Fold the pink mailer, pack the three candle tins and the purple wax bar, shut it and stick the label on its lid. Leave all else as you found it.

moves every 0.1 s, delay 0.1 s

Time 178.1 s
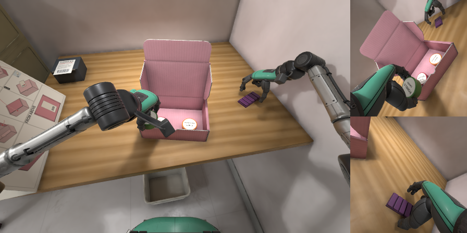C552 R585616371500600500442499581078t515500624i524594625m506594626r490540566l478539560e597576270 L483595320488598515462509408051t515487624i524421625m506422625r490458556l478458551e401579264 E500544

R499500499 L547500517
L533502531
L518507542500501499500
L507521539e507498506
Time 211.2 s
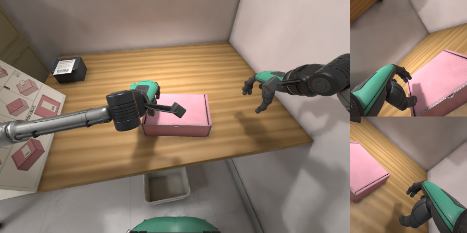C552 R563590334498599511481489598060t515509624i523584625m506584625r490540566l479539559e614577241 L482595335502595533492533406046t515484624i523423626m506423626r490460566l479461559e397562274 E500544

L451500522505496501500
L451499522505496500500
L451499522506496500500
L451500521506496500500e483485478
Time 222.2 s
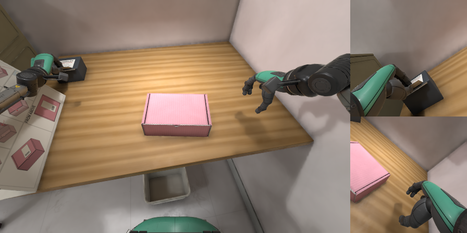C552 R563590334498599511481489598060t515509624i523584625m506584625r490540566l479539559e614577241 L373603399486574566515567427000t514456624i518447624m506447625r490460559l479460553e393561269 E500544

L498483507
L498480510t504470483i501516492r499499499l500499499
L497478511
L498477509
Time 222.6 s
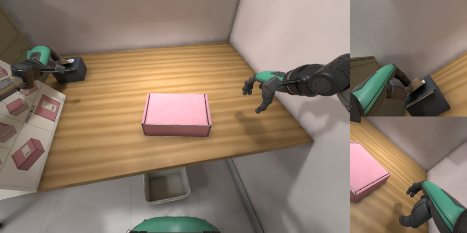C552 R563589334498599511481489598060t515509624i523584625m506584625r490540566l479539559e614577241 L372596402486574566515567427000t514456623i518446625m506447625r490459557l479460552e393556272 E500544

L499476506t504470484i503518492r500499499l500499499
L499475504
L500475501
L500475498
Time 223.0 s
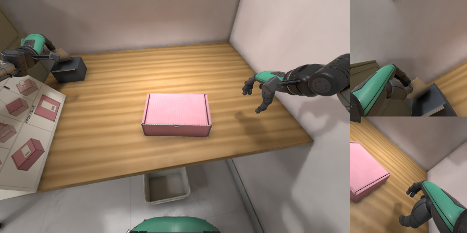C552 R563589334498599511481489598060t515509624i523584625m506584625r490540566l479539559e614577241 L371588405486574566515567427000t515456623i519446625m505448625r490458556l478459551e393549275 E500544

L501475495t502471484i500517492r500499499
L501477494
L501486496
Lt502471484i502519490e499492499
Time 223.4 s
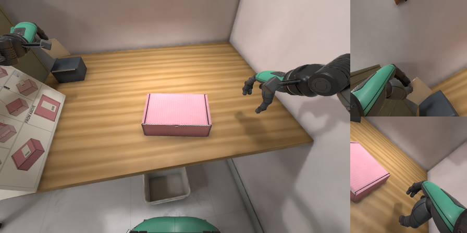C552 R563589334498599511481489598060t515509624i523584625m506584625r490540566l479539559e614577241 L372576404486574566515567427000t514456623i517446625m505448624r490457556l478458551e389540272 E500544

hold
Lt501471484i501518491
Li498513494
R498500501500499501500t500503500i500497500m501498500 L504499498
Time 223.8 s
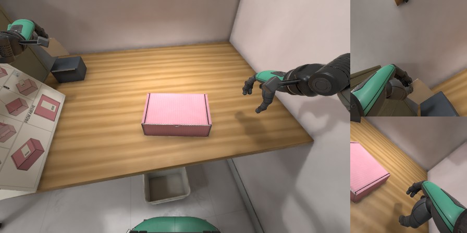C552 R563589334498599511481489598060t515509624i523584625m506584625r490540566l479539559e614577241 L371575403486574565515567427000t514457623i522447624m506448625r490457556l478458551e389537272 E500544

R485500510500492506500t500509500i500491500m501492500 L522499490500501500500i499515494
R471501520500483511500t500512500i500488500m500488500 L542500482500502500500i498513494
R464501525500479514500t500511500i500488500m500488500 L553501478500502500500
R463501527501479515500t500510500i500488500m500488500 L555501477500502500500i496511495e490494485
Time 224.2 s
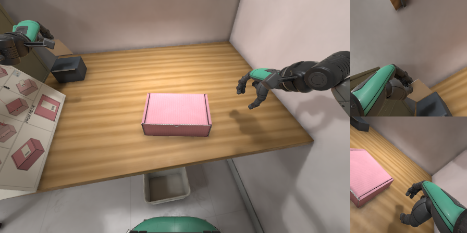C552 R557590338489599510471487595044t515517624i523576625m506576625r490540566l479539559e611579245 L380575400487574566514567427000t514457623i525447625m506448625r490457556l478458551e385536268 E500544

R463502527501479516500t500509500i500488500m500488500 L555500477500503500500e493495489
R462502527501478516500t500510500i500495500m500495500 L554501477499503500500e495497491
R462502527500478515500t500503500i500496500m500495500 L554501477499503499500i497514494e498499497
R464501525500480514500t500504500i500498500 L555501477500503499500e500499500
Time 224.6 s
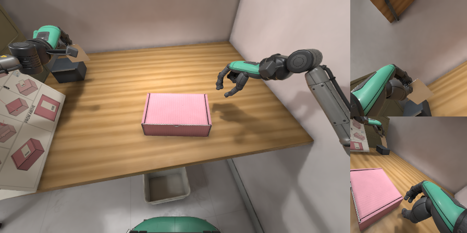C552 R541590349466594503447479582019t515528624i524562625m506563625r490540566l479539559e601583258 L403575390489574566512567427000t514456623i523447625m506448625r490457556l478458551e382534263 E500544

R477501516501488510500t500502499m500499499 L554502477500503500500e502500503
R491499506501496504500t501511497i499494498m500495498r500500499l500501499 L554500478e503500505
Rt500501500i500499500m500499500r500500501l500501500 L555500477500503500500e506500510
Rt500506499i500497499m500497500r500500499l500500499 L556500476500503500500e508500513
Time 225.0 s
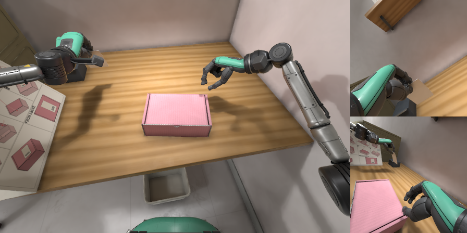C552 R531591356454589495436470571013t515532624i524560625m506561625r490540566l479539559e592583267 L423576381491574566510567426000t514457623i523447625m506448625r490457556l478458551e383534263 E500544

Rt501510497i499495498m499495498r500500497l500500497 L554500477500503500500e511500516
Rt500498501i500502501m500502501r500500501l500500501 L554501478e512501518
Rr500500502 L554501478499502500500e517501522
Rr500500502l500500502 L554501477499503500500e519500523
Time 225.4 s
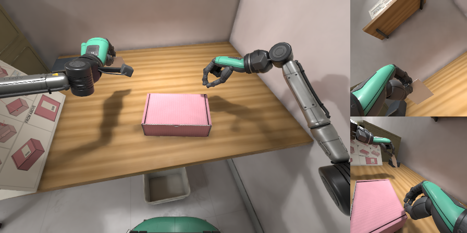C552 R531591356454589496436470571000t516541622i523555624m506556623r490540564l478539557e591583267 L449576370494574567507567426000t514457623i523447625m506448625r490457556l478458551e387534270 E500544

L554500477500503500500e522503524
Rl501500500 L554501477500503500500e527504526
L554501478e530503527
L554501477500502500500e535504527
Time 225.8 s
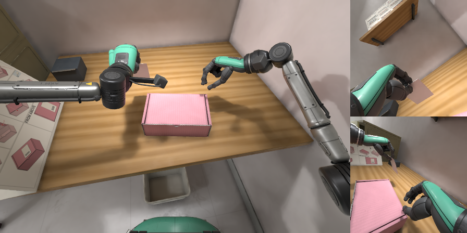C552 R531591356454589496436470571011t515534624i523560626m506560625r490540566l478539559e591583267 L472577360496574567504567426000t514457623i523447625m506448625r490457556l478458551e396536280 E500544

L554501477500503500500e537505525
L554500477500503500500e540506523
L553500477500502500500t503471485i497514493e543508521
L550502478500502500500e543508518
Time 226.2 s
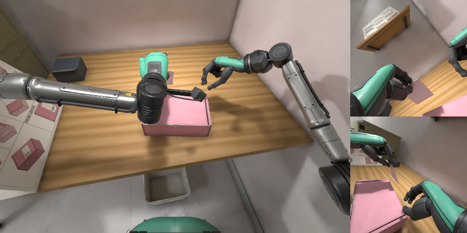C552 R531591356454589496436471571011t515534624i523560626m506560625r490540566l479539559e591583267 L494577350499574567501567426000t514457623i523447625m506448625r490457556l478458551e412538291 E500544

L532511485e530507511
L512520492
L500522492
L498521488
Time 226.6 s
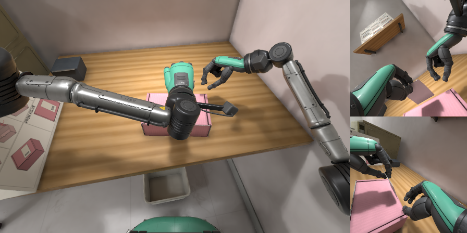C552 R531591356454589496436470571011t515534624i523560626m506560625r490540566l479539559e591583267 L508581344499574567500567426000t514457623i524448625m506448625r490457556l478458551e425541296 E500544

R500500499 L500520484
R498501499 L501519483
R486504500 L500519484
R472507500 L500520485e505508500
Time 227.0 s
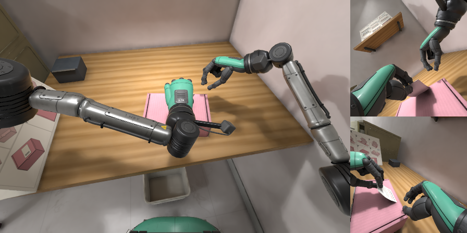C552 R531591356454589496436470571011t515534624i523560626m506560625r490540566l479539559e591583267 L508590338500574567500567426000t514457624i524448624m506447625r490457556l478458551e426547295 E500544

R464509499 L499522487
R464511499 L500521489
R462517499 L500513494
R463522499 L500504498
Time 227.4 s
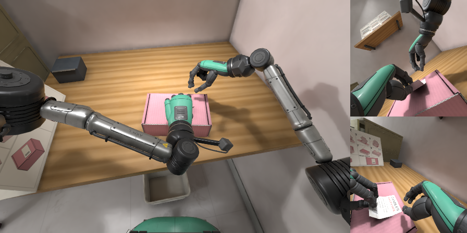C552 R519594356454589495436471571011t515534624i523560626m506560625r490540566l479539559e586586269 L508598333500574567500567426000t514457624i524448624m506447625r490457556l478458551e429551295 E500544

R476524500 Lt504470485
R491521500
R499513500
Rt498497501
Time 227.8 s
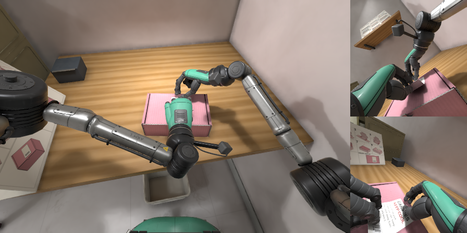C552 R507603356454589496436470571009t517536624i523560626m506560625r490540566l479539559e580589269 L508600332500574567500567426000t514457624i524447624m506447625r490457556l478458551e429552295 E500544

Rt496494502
Rt495491502
Rt495490503
Rt494489503
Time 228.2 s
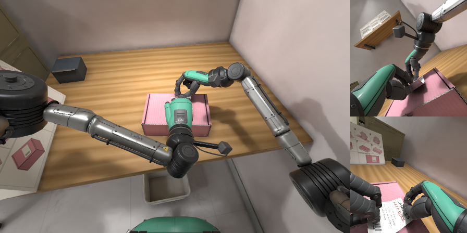C552 R507604356454589496436470571005t518540623i523560626m506560625r490540566l479539559e580589269 L508600332500574567500567426000t514457624i524447625m506447625r490457556l478458551e429552295 E500544

Rt494488503 L500500501
Rt493486503
Rt493485503
Rt492484502 Lt505470484i495515493m499517490
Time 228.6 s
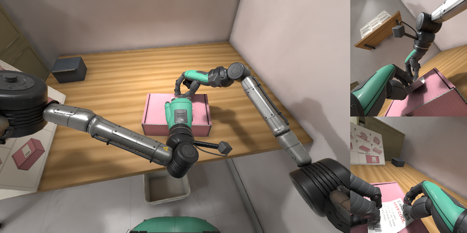C552 R507604357454588496436470571006t517539623i523560626m506560625r490540566l479539559e580589269 L508600332500574567500567426000t514457624i524447625m506447625r490457556l478458551e429552295 E500544

Rt492483502
Rt492483502
Rt492482503 L500500501t502484494i503508497m499509496
Rt492481503 Lt500499500i504500500m500500501
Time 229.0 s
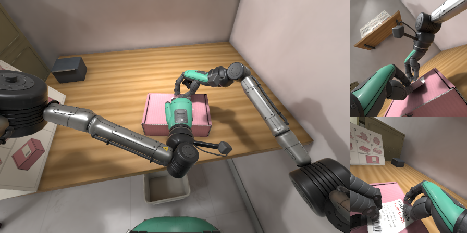C552 R507604357453588496436469571007t517538623i523560626m506560625r490540566l479539559e580589269 L508600332500574567500567426000t514457624i517447624m506447625r490457556l478458551e429552295 E500544

Rt491481503 Lt500501500i502499500m500499500
Rt491480503 Lt500501499i501498500m500498499
Rt491479503 Lt500502499i501498500m500498499
R503508499 Lt499502500i501497500m500497500
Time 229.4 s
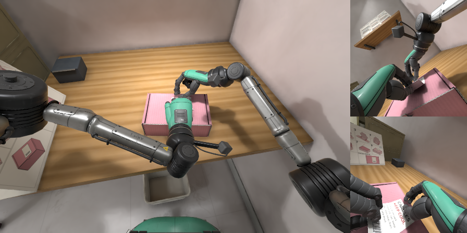C552 R506603357453588496436469571008t516537623i523560626m506560625r490540566l479539559e580589269 L508600332500574567500567426000t514459624i521446625m506446625r490457556l478458551e429552295 E500544

Rt491478503 Lt500511500i501491500m500492500r500502504l500501503
Rt491478502 Lt500514500i501491500m501492500
Rt491478502 Lt501514500i501494501r500502507l501502506
Rt491478502 Lt501509500i501498501l500501503
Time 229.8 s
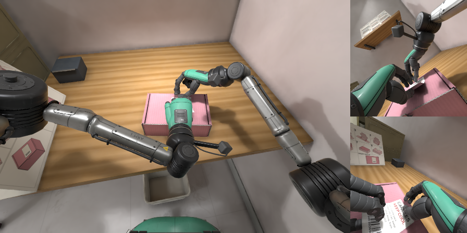C552 R507603357453588496436469571009t515535624i523560626m506560625r490540566l479539559e580589269 L508600332500574567500567426014t514468624i522438624m506439625r490459559l478459553e429552295 E500544

L501497498m500499500r500500504
Rt491479502 L501492492i501500500r500500502l500500502
L501487487t500502501r500500502
Rt490480501 L501485486t500499501r500500502
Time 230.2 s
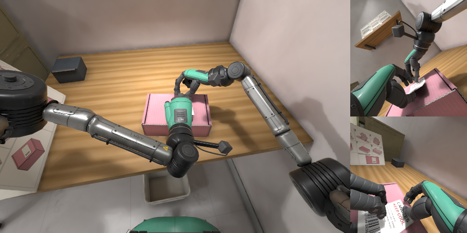C552 R507603356453588496436469571012t516533625i523560626m506560625r490540566l479539559e580589269 L508599331500574567500567426024t516475624i523436625m506436625r490459564l478460556e429552295 E500544

L494491494498504497500t500495500l501500502e484490498
L482498504494511491500e454484488
L471502511492517486500e432481475
L467504512491519484500e429479465
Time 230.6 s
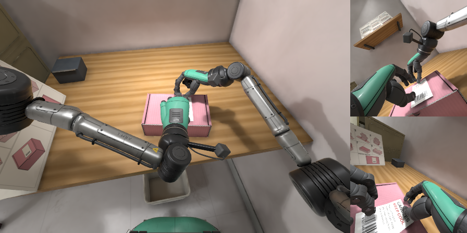C552 R506603357453588496436469571012t516533624i523560626m506560625r490540566l479539559e579589269 L505595328509576564498564424021t515472624i524436625m506436625r490460566l479460559e420548294 E500544

L469504511491519484500
L470503512491519484500
R503509501t491481501 L476509509493515488500
R502507503 L487519504496507494500
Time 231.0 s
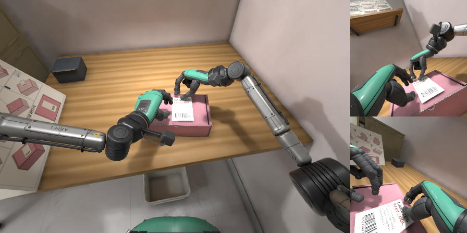C552 R507603357453588496436469571012t515533624i523560626m506560625r490540566l479539559e580589270 L495596331538578550492557418021t515471624i524436625m506436625r490459566l479460559e393541277 E500544

R501506506t491482501 L497524502498502498500
R501506510t491484501 L501523502
R501507505t490487501 L501516502e504507503
R502508493t489491500 L500510501e503502503
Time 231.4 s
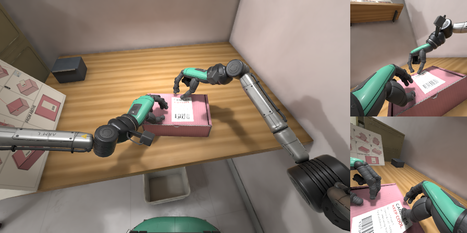C552 R506602359453588496436470571019t517526625i523560626m506560625r490540566l479539559e578588272 L491604332549576542488553416017t516468623i524436625m506436625r490459566l479460559e390545273 E500544

R503509482t489493500 Lt497507502
R504509478t492492500 Lt496509503
R504509476t496490501 Lt495511504
R503508476499499500500t500489502 Lt494513504
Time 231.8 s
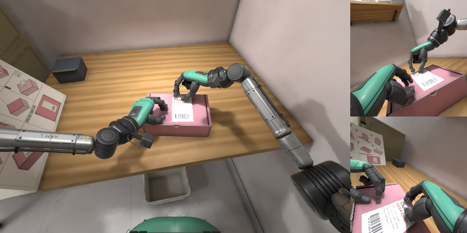C552 R506602353454589497436469571012t507533623i523560626m506560625r490540566l479539559e581590267 L491605332549576542488553416013t518463622i524436625m506436625r490459566l479460559e390545273 E500544

R502508476t503488503 Lt494515503
R502508476t505487503 L500506502t494517503
R502508475t506487503 Lt493518503
R502507475t506487503 Lt493519503
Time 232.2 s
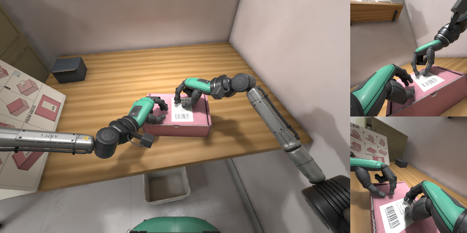C552 R507603343454589497436469570010t509535623i523560626m506560625r490540566l479539559e585592260 L491605332549576542488553416012t517463623i524436625m506436625r490459566l479460559e390545273 E500544

R501507476t505487503 Lt492521503
R501506476 Lt492522503
R501502481 L499502501t491523503
R501496490 L499495501t491524502
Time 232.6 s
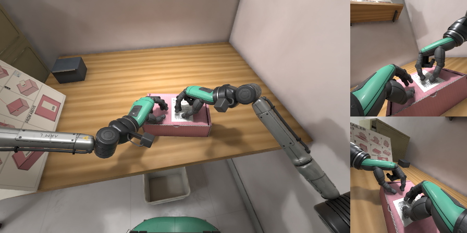C552 R507604333454589496436469570012t516533624i523560626m506560625r490540566l479539559e590594253 L491605333549576542488554416013t517464623i524436625m506436625r490459566l479460559e390545273 E500544

R500493497t499491502 L500492501t491523502
R500495500t499496501 Lt493520501
Rt499507499 L499500499t495513500
Rt499510498 Lt497509500
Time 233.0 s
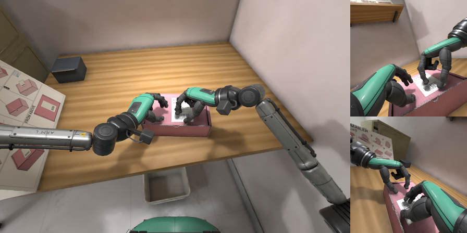C552 R507602330454589496436470570022t516522627i523560626m506560625r490540566l479539559e591594251 L491601332549577542488553416027t512478626i524436625m506436625r490459566l479460559e389543272 E500544

Rt499509498 Lt498507500
R505489499501503499500t500500499i500505500m500505500 L492501503495498500500t499511499i500494500m500494500
R512472498502509498500t500492500i500511500m500510500 L480499509486496499500t500517498i500488500m500488500e492483492
R525465496504513497500t500486500i500515500m500515500e514495490 L471496513479494499500t499522497i500484500m500484500e489473489
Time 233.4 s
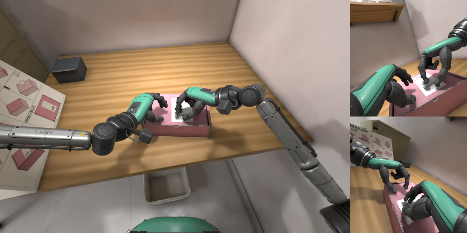C552 R507601330454589496436470571013t515532625i523560626m506560625r490540566l479539559e591593251 L490601332549577541488553416029t512480626i524435625m506436625r490459566l479460559e388543271 E500544

R539474494504514497500t500483500i500517500m500517500 L467494514477494498500t499524496i500483500m500483500e489469487
R549484493503514497500t500482500i500517500m500517500 L468493514477494498500t501512498i500487500m500486500e494471490
R553487493504514497500t500486500i500513500m500513500 L469493514477494498500t503497501i500492500e494476490
R553487493504513497500 L472501512479494498500t502490502e498486495
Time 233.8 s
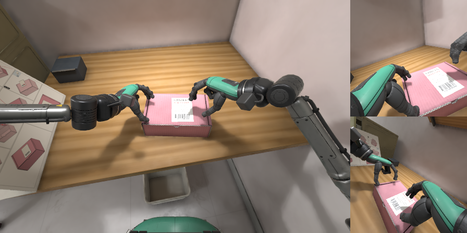C552 R523589329458590510450468581053t515513625i523581626m506582626r490540566l479539559e600590244 L477600338548586518498522402077t512506622i524414626m506414625r490459566l479460559e385531267 E500544

R552488493503513496500t500496499 L477517510483495498500e500501500
R552487494503513496500e514489466 L484531507489497499500t501495501e503511506
R553488494503513496500m500501500 L492543502494499499500
R553489494503513497500 L497537500498499500500
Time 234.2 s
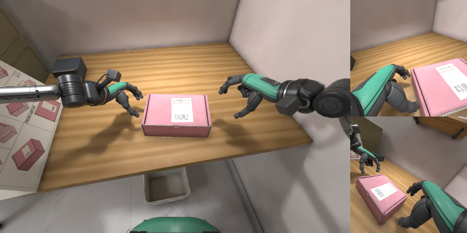C552 R542584326465591521463466586069t515505624i523589626m506589626r490540566l479539559e608585229 L468604341550587502505499400071t514497624i524411626m506411625r490459566l479460559e384530266 E500544

R553488494504513497500 L500518500
R542491495503511497500
R521495497
R506499500
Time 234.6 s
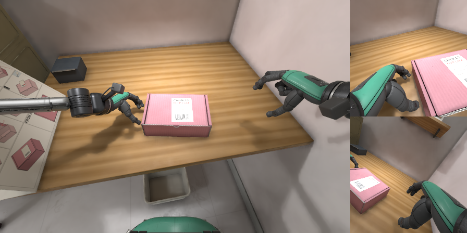C552 R566578324474591533480462590070t515504624i523589626m506589626r490540566l479539559e609585217 L467615341550586499505496400070t515495625i524411626m506411625r490459566l479460559e385535268 E500544

hold
hold
hold
R480506502499490496500t500504501m500497500 L500493499
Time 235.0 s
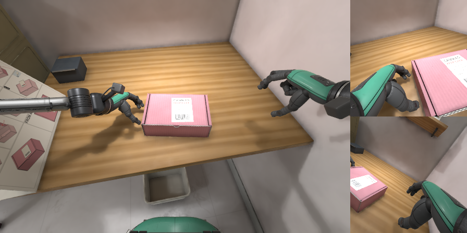C552 R567578324475591533481462590070t515504624i523589626m506589626r490540566l479539559e609585217 L467615341550587499505496400070t515495625i524411626m506411625r490459566l479460559e385535268 E500544

R461513504498479493500t500510501i500494500m500492500 L500486499
R452517506497475491500t500513500i500491500m500488500e515484536 L500483500
R452517506497475491500i500491500m500488500e509487542 L500484500
R452516505497475491500t500502500i500491500m500495500e500493546 L500484500
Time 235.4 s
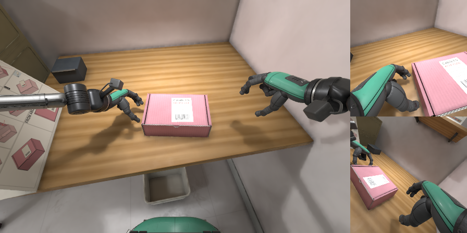C552 R554583325477594525457467584054t515513625i523583626m506582626r490540566l479539559e614580226 L467611341550587500506496400070t515495625i524411626m506411625r490459566l479460559e385533267 E500544

R452516504497474492500t500502500i500495500m500497500e490501548 L501484499
R451516504497474492500t500501499i500498499m500498499e480508549 L503485499e498498497
R450517505497474492500t501511498i500495498m500493498r500501498l500500499 L506487499e499500499
R450516505497474491500t500499500i500499500m500499500r500501500l500499500 L510491500
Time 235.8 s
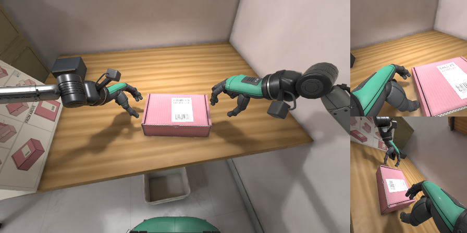C552 R537589327482597514429477567044t515517625i523576626m506575626r490540566l479539559e610579246 L467605341550587500506496400070t515495625i524411626m506411625r490459566l479460559e384530265 E500544

R451516505497474491500t500505500i500496500m500498500r500500499l500500499 L514496500
R451515505498475492500t500497501i500501501m500503501r500500501l500500501 L510503500
R454516504498477492500 L505510499
R471517501499485495500r500500501 L501515499
